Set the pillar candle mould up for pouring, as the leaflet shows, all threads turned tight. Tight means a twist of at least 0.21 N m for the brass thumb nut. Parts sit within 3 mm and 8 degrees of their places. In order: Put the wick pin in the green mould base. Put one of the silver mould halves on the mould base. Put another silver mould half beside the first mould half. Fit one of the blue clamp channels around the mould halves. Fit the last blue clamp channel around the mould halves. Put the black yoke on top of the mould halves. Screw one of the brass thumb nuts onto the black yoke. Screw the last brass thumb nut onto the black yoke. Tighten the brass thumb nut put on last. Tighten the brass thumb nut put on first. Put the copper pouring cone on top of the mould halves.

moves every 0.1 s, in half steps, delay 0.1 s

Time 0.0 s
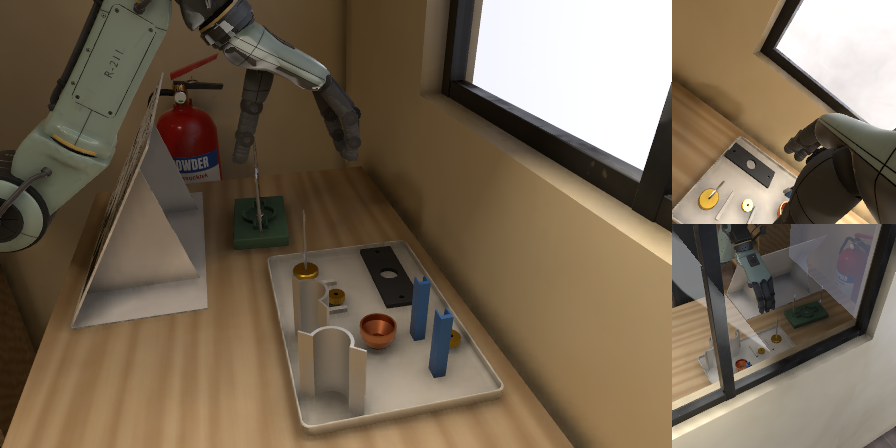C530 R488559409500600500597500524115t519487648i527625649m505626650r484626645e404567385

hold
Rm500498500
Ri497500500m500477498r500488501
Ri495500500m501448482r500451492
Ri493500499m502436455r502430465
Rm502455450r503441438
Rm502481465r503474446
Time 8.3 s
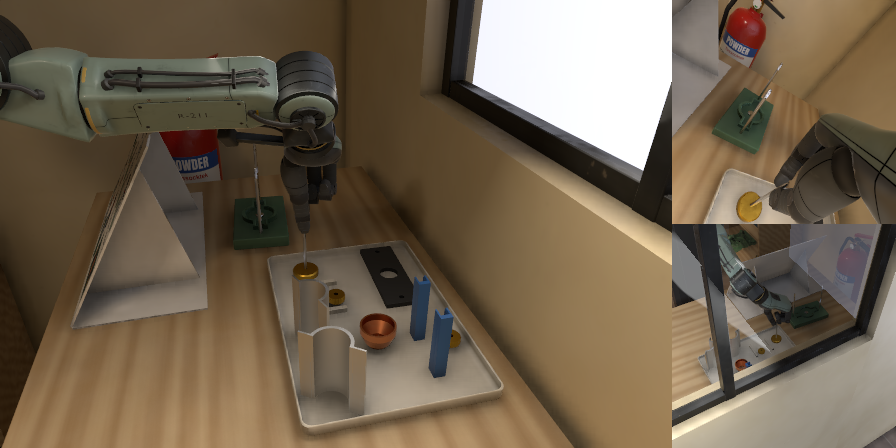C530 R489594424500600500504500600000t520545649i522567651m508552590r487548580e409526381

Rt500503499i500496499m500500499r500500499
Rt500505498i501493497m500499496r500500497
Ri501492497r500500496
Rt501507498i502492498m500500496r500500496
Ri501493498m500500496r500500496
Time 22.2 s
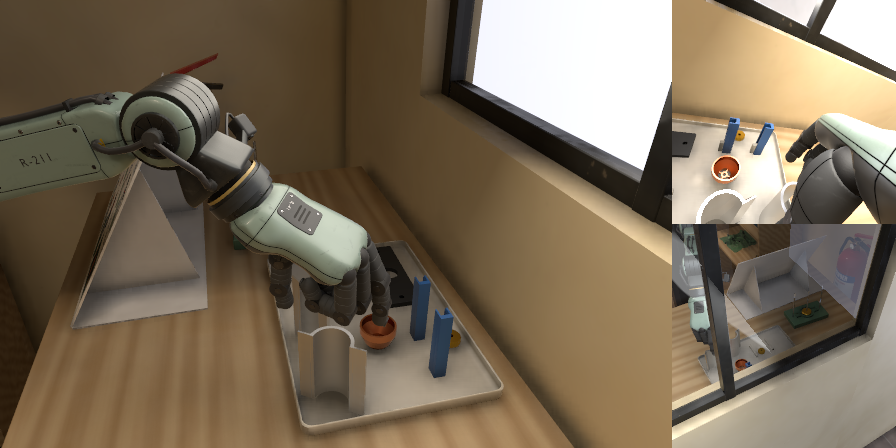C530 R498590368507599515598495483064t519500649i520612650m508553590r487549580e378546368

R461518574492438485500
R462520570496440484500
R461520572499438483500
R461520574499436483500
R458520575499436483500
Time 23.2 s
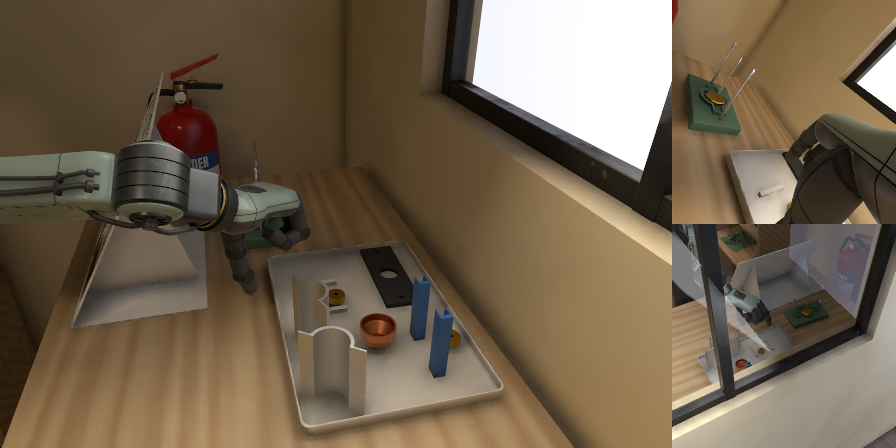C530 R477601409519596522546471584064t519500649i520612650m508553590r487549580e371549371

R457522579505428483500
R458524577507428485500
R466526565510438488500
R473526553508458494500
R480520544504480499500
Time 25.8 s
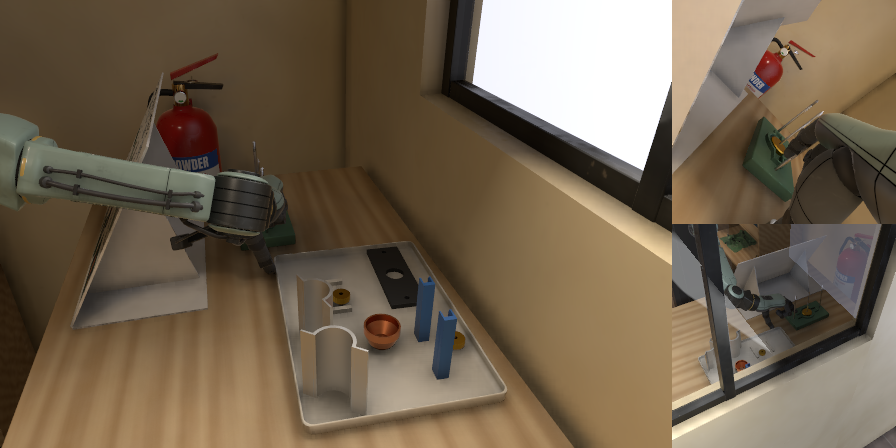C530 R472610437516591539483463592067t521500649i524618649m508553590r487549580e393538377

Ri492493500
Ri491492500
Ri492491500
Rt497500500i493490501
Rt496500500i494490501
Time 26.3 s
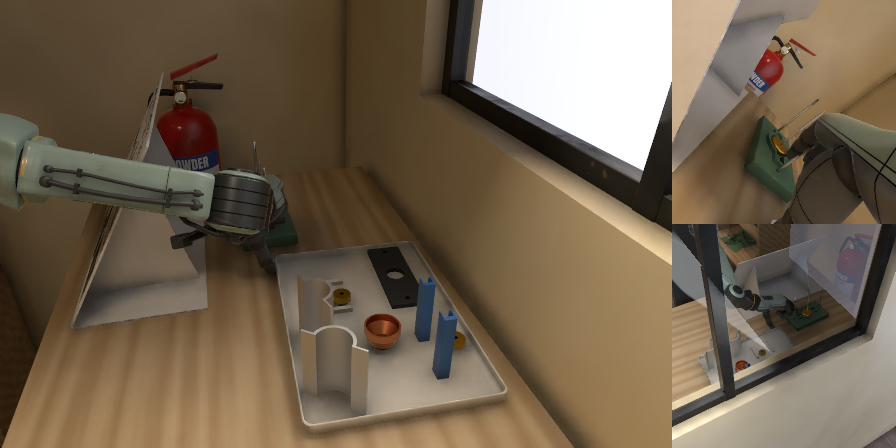C530 R472610437517591538484464592066t521499649i518617649m508553590r487549580e393539378

R514496496i495489501
R510496495t496496499i495493501
R502494494t497491499i495497501
R492490491501504502500t498487497i496501500
R486486491501504504500t500488497i497504499
R481476492496490501500t502495499i499505498
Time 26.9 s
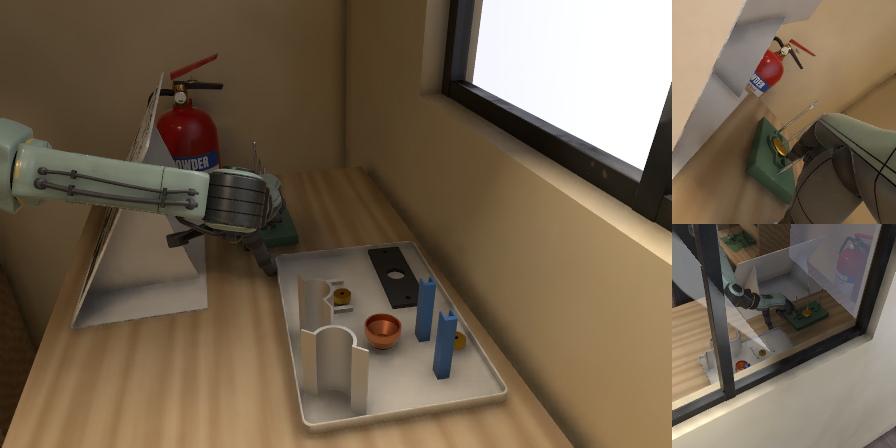C530 R470609436516591538485464592077t517489647i516618650m508553590r487549580e389541377

R480464492480460492500t503499501i500505498
R480456498469442486500t502502501i503504499
R481456507466444488500t501502501i504503500
R478464516467456490500
R478478525469474493500
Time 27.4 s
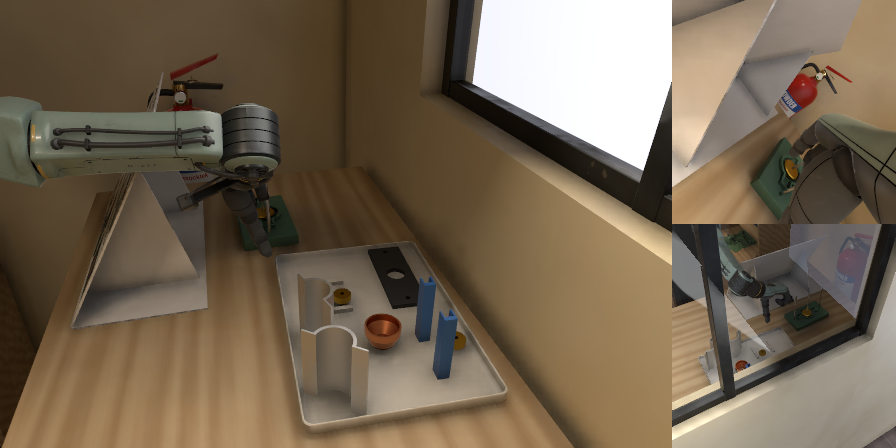C530 R465599435514596523447488584083t520487647i519625648m508553590r487549580e394537383

R477494533472488496500
R479508540474498496500
R487518542476502497500
R492524539476502497500
R499522529475496492500
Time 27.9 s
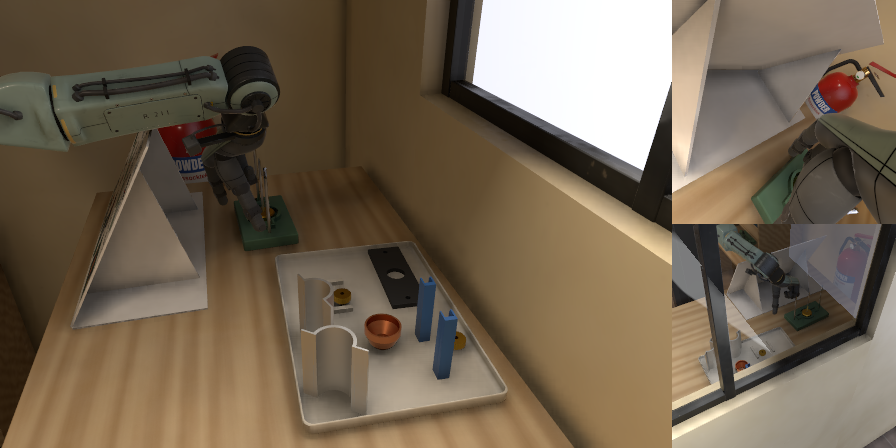C530 R460601444516599498441511580083t520487648i519625648m508553590r487549580e393536393

R505518518477484487500
R512510508477474480500
R518506497476464476500
R516506495479466479500
R507516496
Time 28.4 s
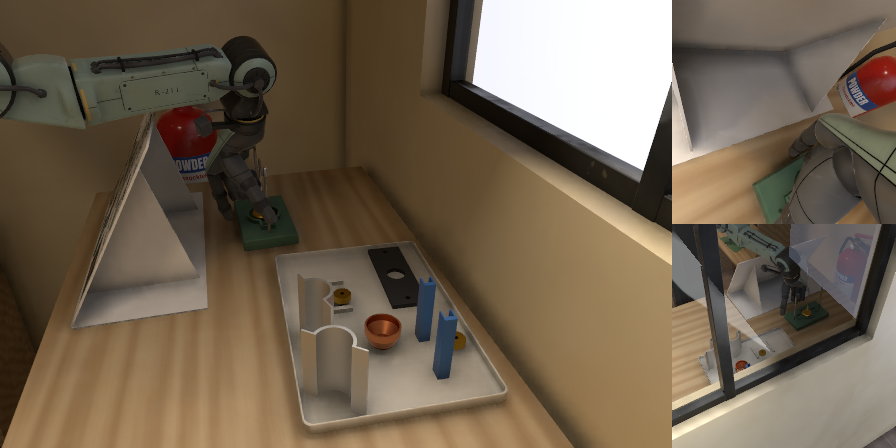C530 R464604446535592481430539560083t520487648i519625648m508553590r487549580e394533402

R502520499497496497500
R501516498
R500508500
hold
hold
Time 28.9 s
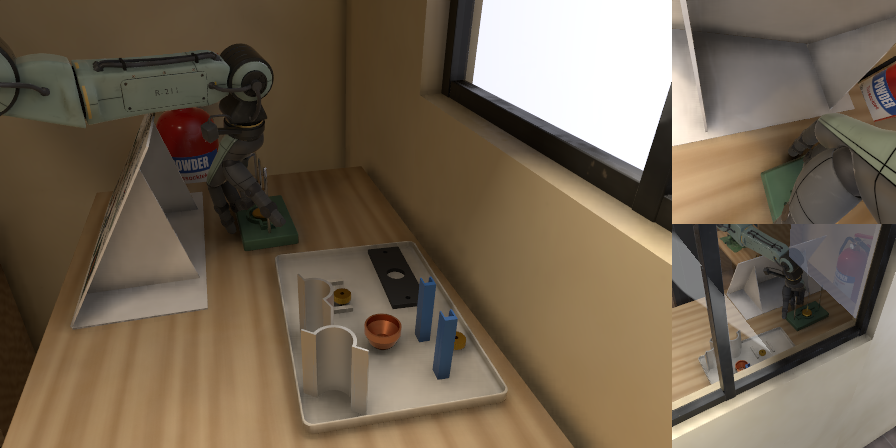C530 R465608446538590480429543556083t520487648i519625648m508553590r487549580e394533402

hold
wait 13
R504502499
R508506500
R510504501
R513502500
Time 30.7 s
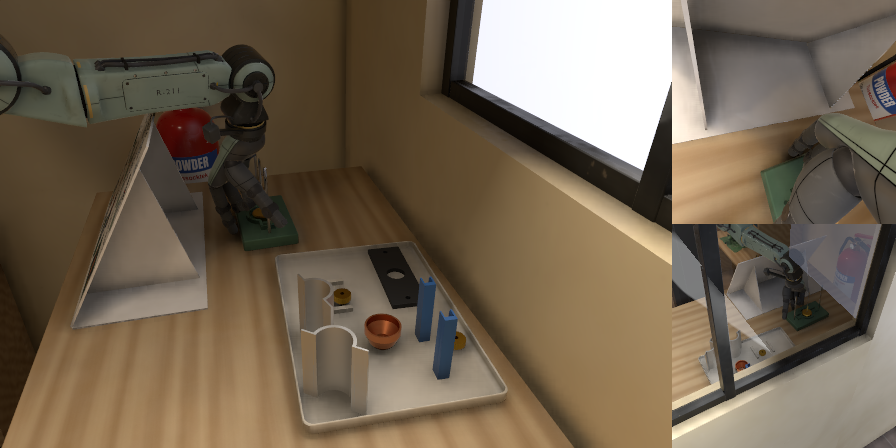C530 R466609446538590480429542556083t520487648i519625648m508553590r487549580e395531403

R515500500
R516498501
R519498500i499497501
R523500501
R525500501i497492502
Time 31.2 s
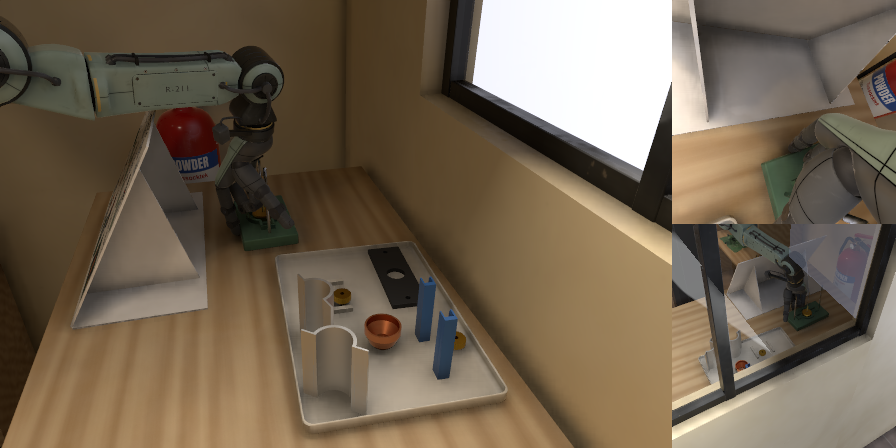C530 R469609446537591480428542555086t520487648i522632646m508553590r487549580e399528404

R525500501i496489503
R529500502i495486505
R530500503i495482506
Ri494480506m499499500
Ri494478507
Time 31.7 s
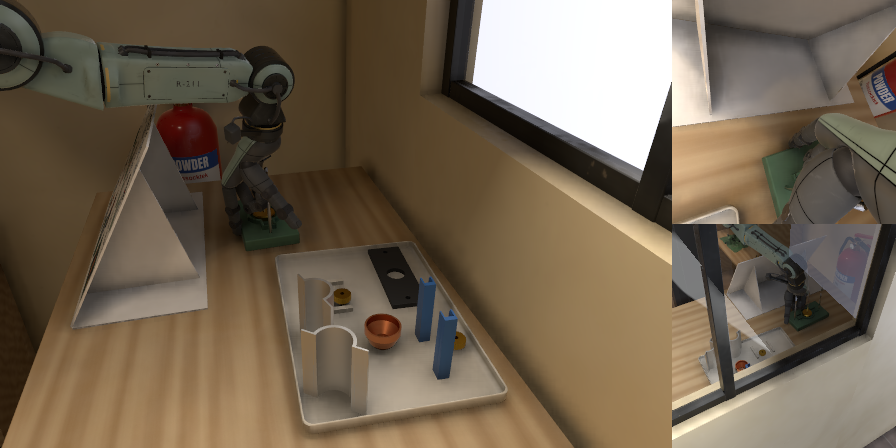C530 R471609446536591481426541554088t520487648i526636645m508553590r487549580e403524405

R520500502i493476507
R520500502502506494500i492474507m500499499
Ri492474507
Ri491475506
Ri491476505m500501500
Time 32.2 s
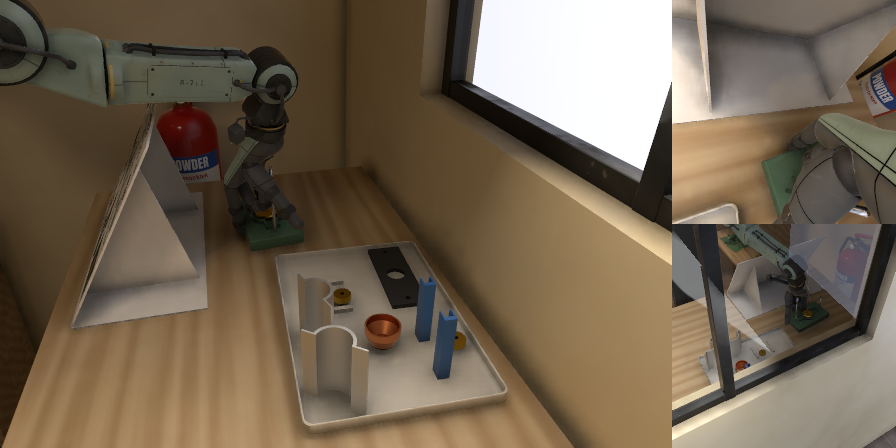C530 R472609446536591481426540554085t520487648i524630647m507552589r487549580e404523405

Ri491478504
Ri491479504
Ri491481503
Ri492483503
hold
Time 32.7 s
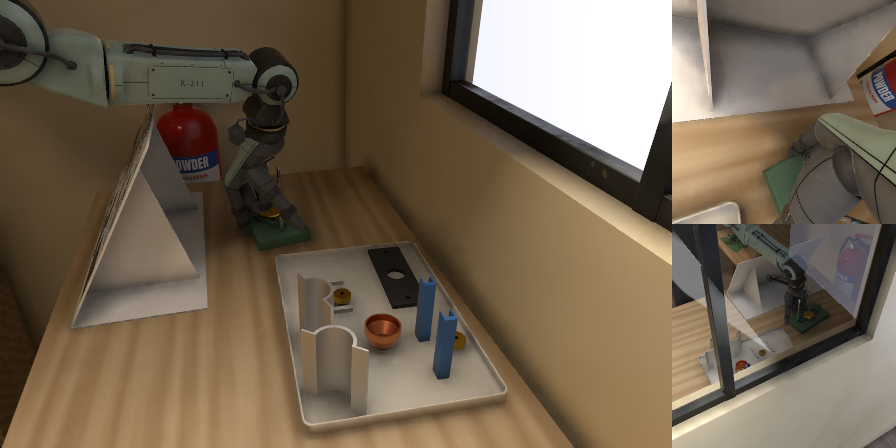C530 R472609445536591481426541554082t520487648i519624648m507553589r487549580e404523405

hold
hold
Ri495485502
R513496506i496485502
R505496504
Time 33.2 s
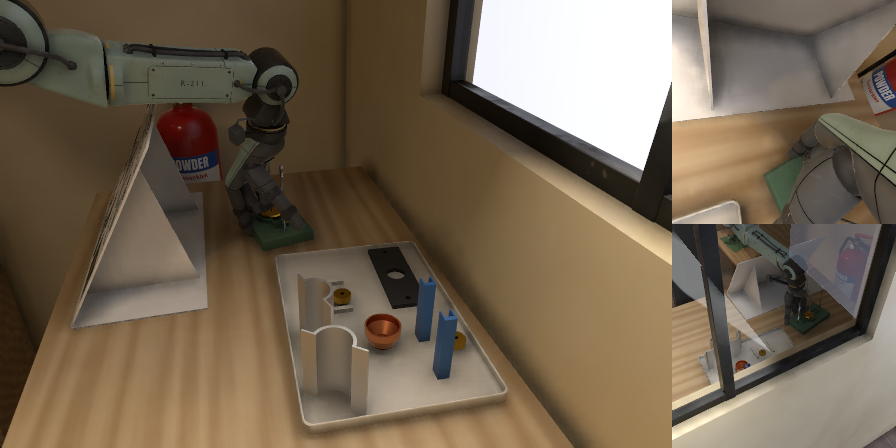C530 R473609445537591480426541554081t520487648i518622649m507553589r487549580e404523405

R497496503
R491496503i497488502
R489494503
R489482503i500494501
R491466501
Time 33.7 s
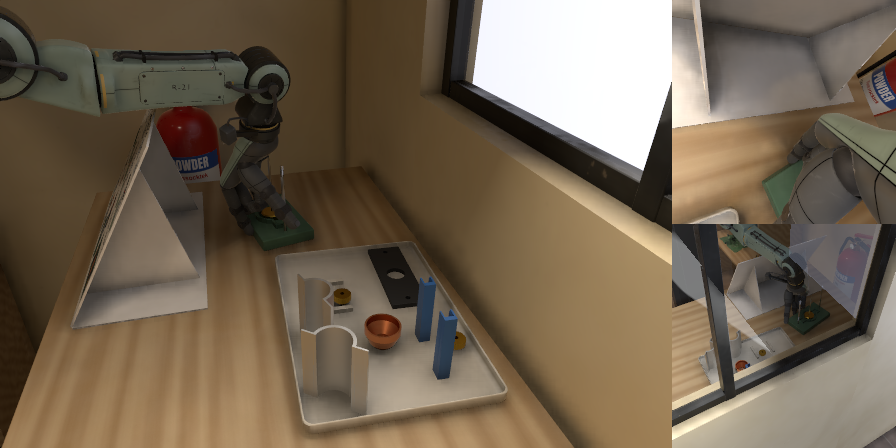C530 R470608446538590480428542555075t520487648i516611651m507553589r487549580e399529403

R494446500i501500500
R498430499i502511499
R498450499i503514498
Ri502512498
hold
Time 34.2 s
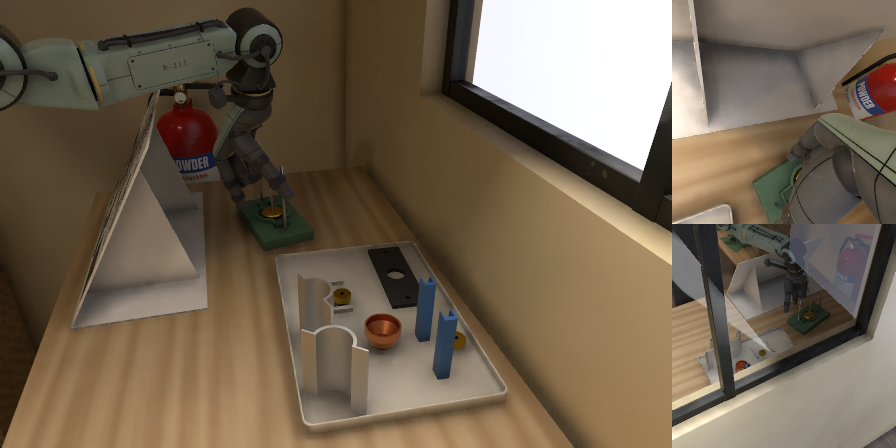C530 R469595446538590481429542556081t520487648i519621650m507553589r487549580e397531403

R502500501
hold
R499500498t500504501i500499500
R498494464506502502500t500508501i500496501
R497486420516506503500t500508501i500494501
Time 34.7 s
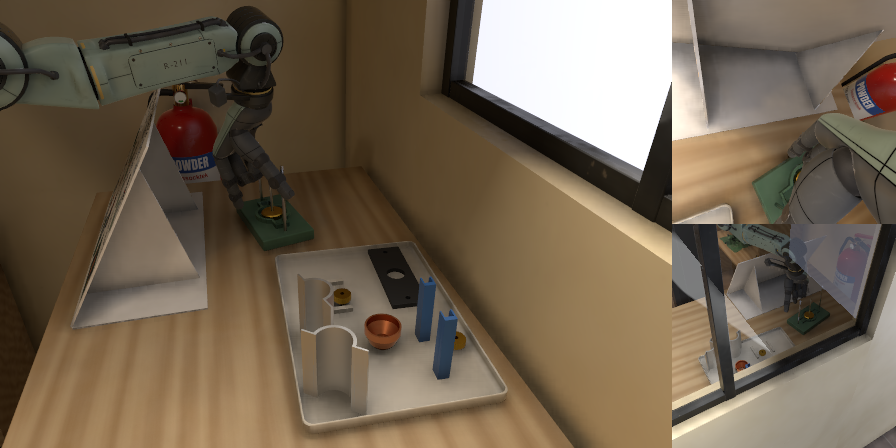C530 R469595445538591481429542556078t520490648i519620650m507553589r487549580e396532400

R497480393520510502500t500506500i500498500
R499480387520510502500t500504500
R504482390522510503500t500503500i500504498
R514482393522510503500i500505498
R529482398520510502500i500505498
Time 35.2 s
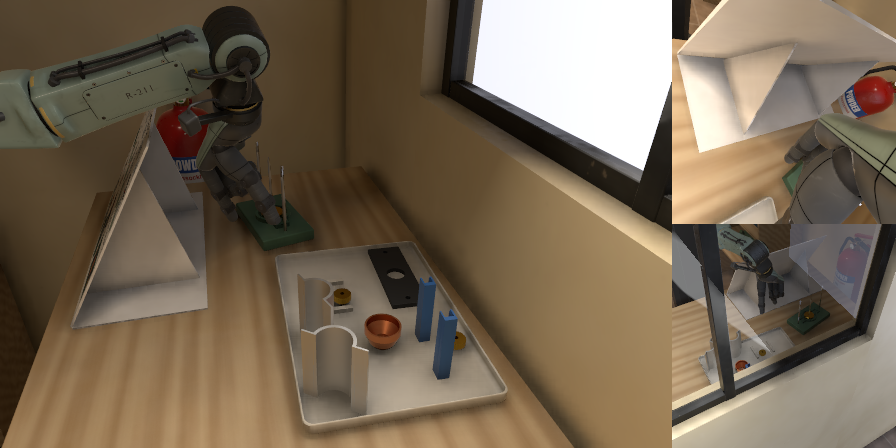C530 R469590417535594497434528569064t520499649i520611652m507553589r487549580e390540381

R542482402520510502500t500501500i500508498
R555482408520510502500t500505501i500504499m500500499r500500498
R564482413521510500500t499500500i500507498m501500500r500499500
R566484420519508500500i500503499
R563488429517508499500m500500501r500500501
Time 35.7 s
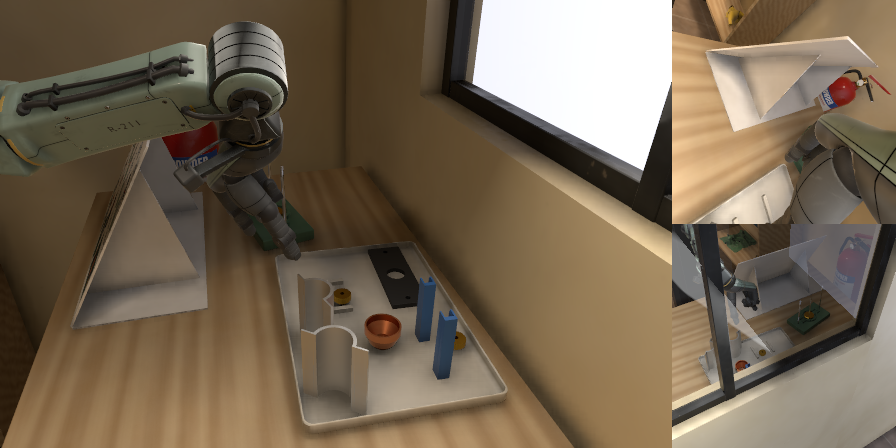C530 R482585392535593513440511579063t520501649i520613652m508553589r487548579e401533367

R554500441517508499500
R542518452518508497500i499504498
R526526468511508497500
R510522486i499508498
R502514499t500505500i500505499m500500499r500500499
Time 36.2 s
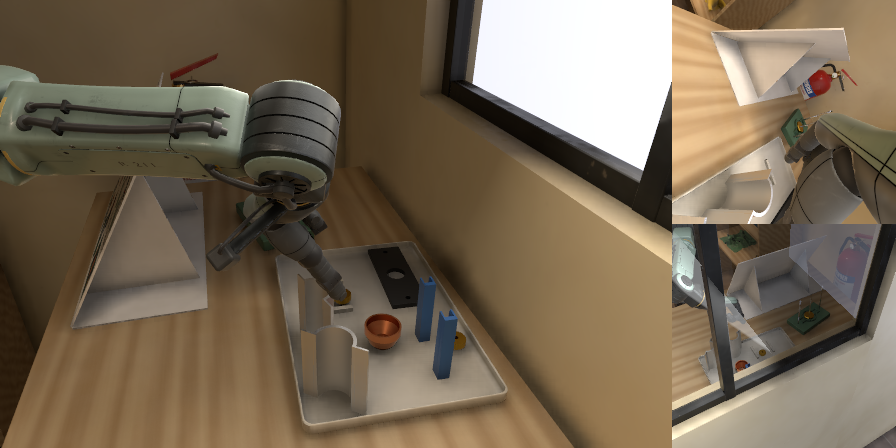C530 R494588379536590524446499584064t519499649i519612652m508553590r487548580e410525358

R499506502t500509501i500499500m500500496r500500496
Rt501510501i501493502
R500500500500500500500t500496500i500504499m500500501r500500501
R500500500i500504498r500500503
Rm500500503
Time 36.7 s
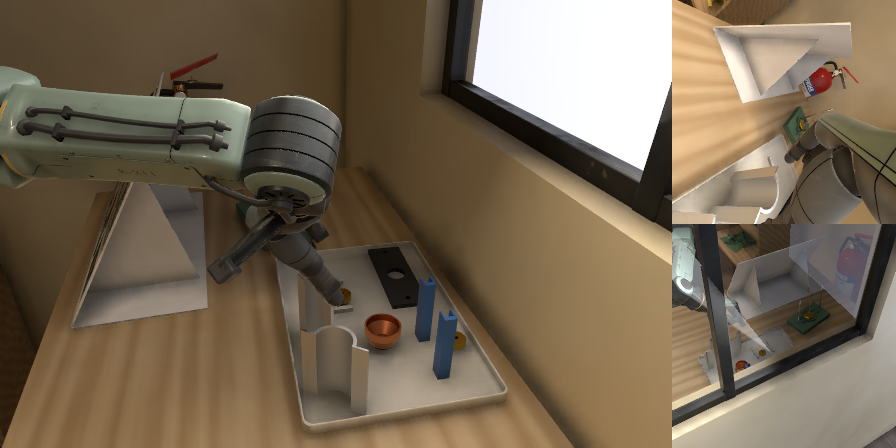C530 R494589379537590524446500584060t519505650i520615651m508553588r487548578e410525358

Ri500499499
Rt500498500i500499500
Rt500503500i500496501m500500499r500500499
R500504500t500500499i500497500m500499500r500500501
R500512500t500502500i500497500r500500499
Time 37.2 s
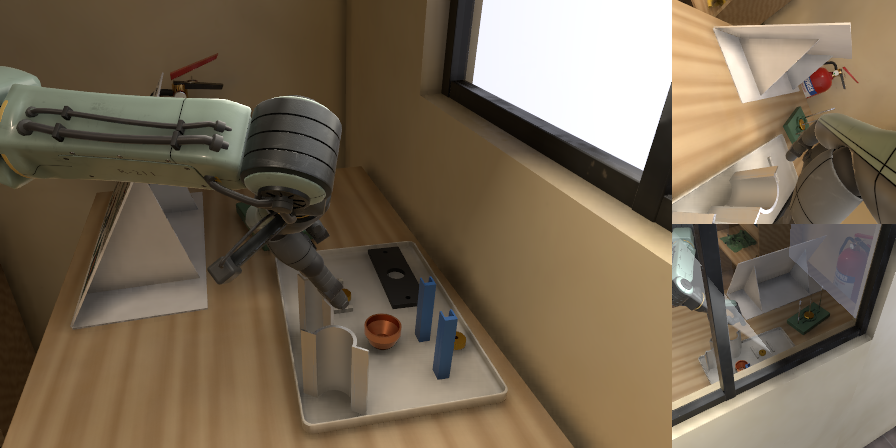C530 R494589379537590524446500584063t519501649i520613651m508553589r487548579e410525358

R500522500t500505501i500494501m500500497r500500497
R500528500t500499500i500501500m500501500r500500501
R500526500r500500501
R500518500m500500502r500500502
R500508500
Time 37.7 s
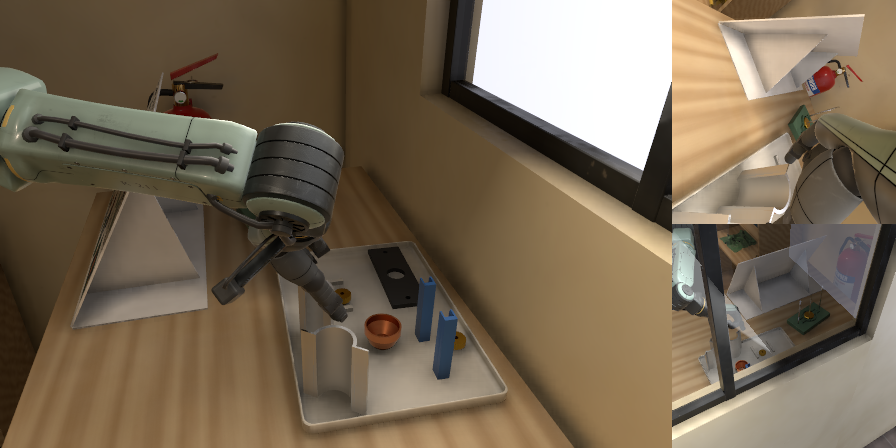C530 R494595379537590524446500584063t519501649i520612650m508553589r487548579e411523358

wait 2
Rt501502500
Rt501505500i500497500
Rt500505500
Rt500505500i500497500
Rt500505500i500497500
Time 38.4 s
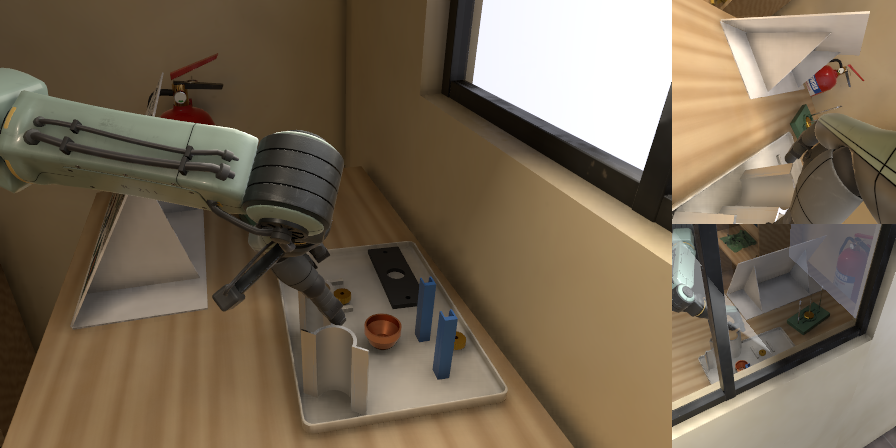C530 R494596379537590524446500584057t520505649i520610650m508553590r487548580e411523358

Ri500497500
Rt500505500i500497500
Rt500499500i500497500
Rt500501500i500501500
Rt500512500i500490500m500500498r500500498
Rt500524499i501479500m500500496r500500496
Rt501529497i502471498
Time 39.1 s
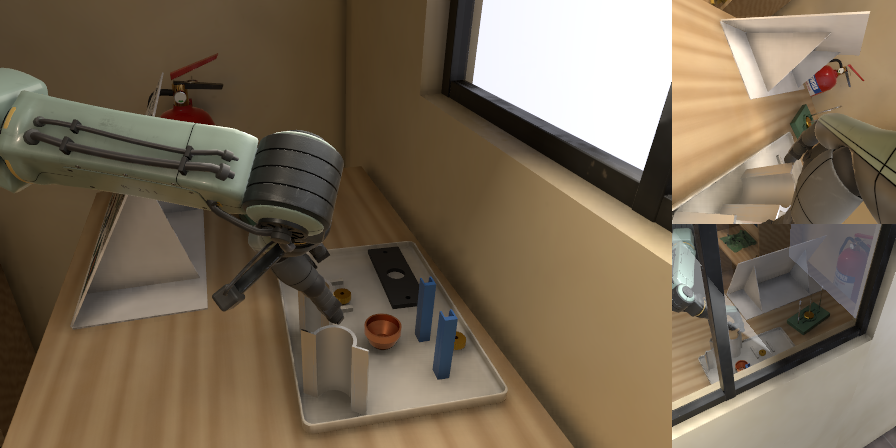C530 R494596379537590524446500584051t520510649i519606650m508553588r487548579e411523358

Rm500500496r500500496
Rt502529496i503471497m500500496r500500497
Rm500500496r500500497
R500500500m500500496r500501497
hold
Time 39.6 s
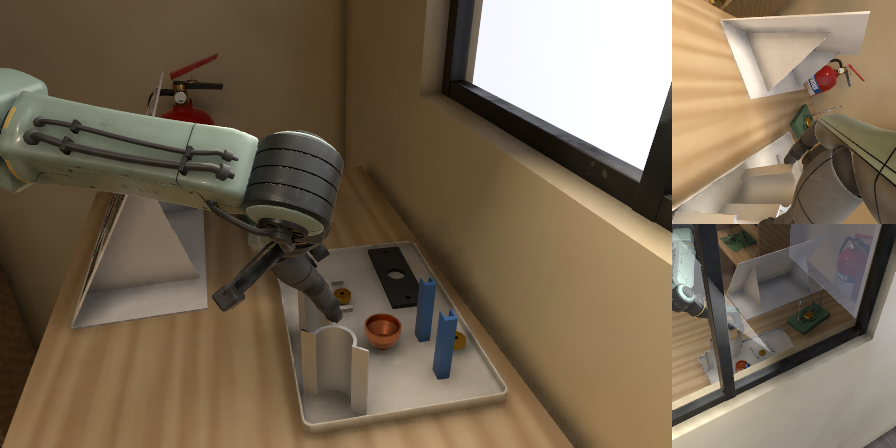C530 R494596379537590524446500584049t520511649i520605650m508553582r487549573e411523358

Rm500500496r500501497
R500496500
R500488500m500501497r500501497
R500478500
R500472506
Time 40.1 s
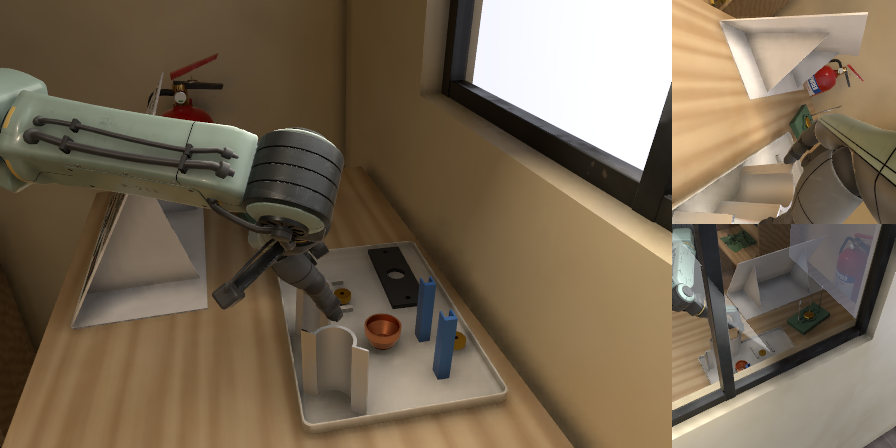C530 R494594379537590524446500584049t520511649i520605650m508553577r487550569e411524358

R503464532500502500500i502471498r500501499
R508462561
R512474590500502500500
R515490607500504500500
R518498618502504499500
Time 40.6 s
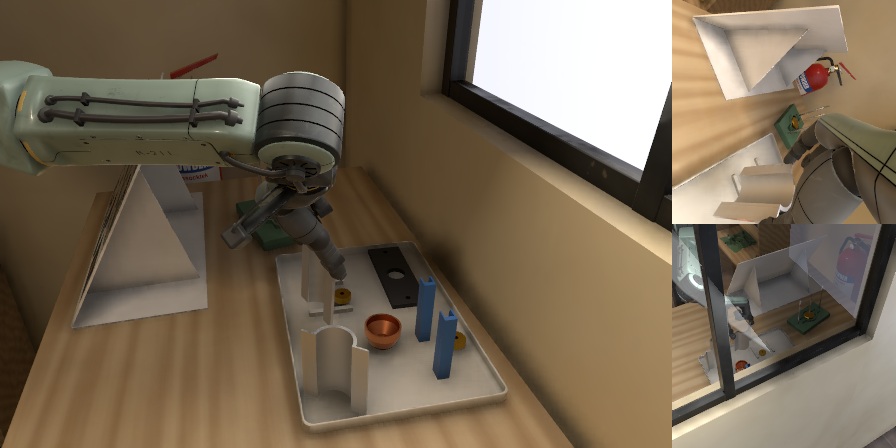C530 R496586395537590522447500585050t520511649i520605650m508554576r486551567e410525367

R516496624502504499500
R509496626500504500500
R501496626501504498500
R487498624501504498500
R471496621502504499500
